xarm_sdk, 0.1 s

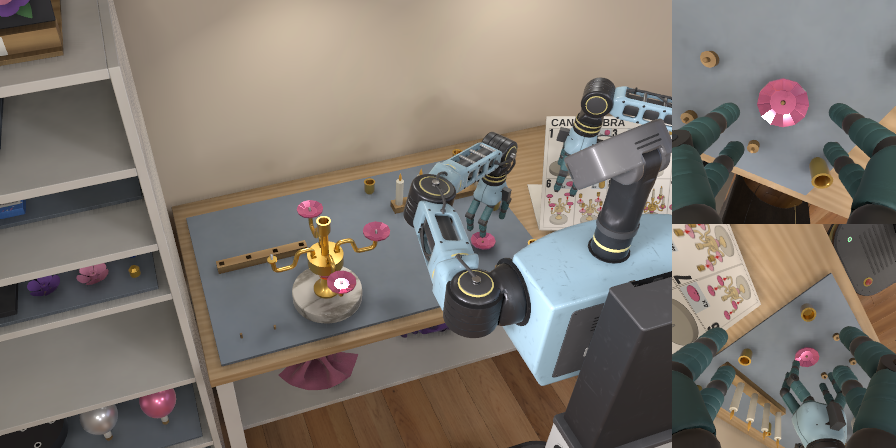R 463 -220 238, 5 8 -100, -81 59 0, 88, tips 19 -52 131, 19 52 132, -19 51 131, -19 -52 132. L 514 -51 99, -1 0 -100, 50 -86 -1, 70, tips 19 43 131, 19 -43 131, -19 -43 131, -19 43 131. Base. Camera -604 673 1285, 70 -21 -68, -30 -95 -3
right.set_servo_cartesian([462.8, -220.0, 238.1, 179.7, 5.6, -126.1])
right.set_gripper_position(673)
right.move_thumb(18.8, -52.4, 131.1)
right.move_index(18.6, 52.2, 131.6)
right.move_middle(-18.6, 51.4, 130.8)
right.move_ring(-18.6, -52.2, 131.6)
left.set_servo_cartesian([514.2, -51.3, 98.8, -179.7, 0.2, 30.3])
left.set_gripper_position(533)
left.move_thumb(19.1, 43.3, 130.7)
left.move_index(18.6, -43.0, 131.2)
left.move_middle(-18.6, -43.3, 131.1)
left.move_ring(-18.6, 43.5, 131.0)
base.move(0.0, 0.0, 0.0)

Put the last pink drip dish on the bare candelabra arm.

right.set_servo_cartesian([462.9, -220.0, 238.1, 179.7, 5.6, -126.1])
right.set_gripper_position(675)
right.move_thumb(18.8, -52.2, 131.1)
right.move_index(18.6, 52.7, 131.4)
right.move_middle(-18.6, 51.5, 130.7)
right.move_ring(-18.6, -52.3, 131.6)
left.set_servo_cartesian([514.0, -50.4, 94.5, -179.7, 0.2, 30.3])
left.move_index(18.6, -43.4, 131.2)
left.move_middle(-18.6, -43.9, 131.1)
left.move_ring(-18.6, 44.0, 131.0)
base.move(0.0, 0.1, 0.0)
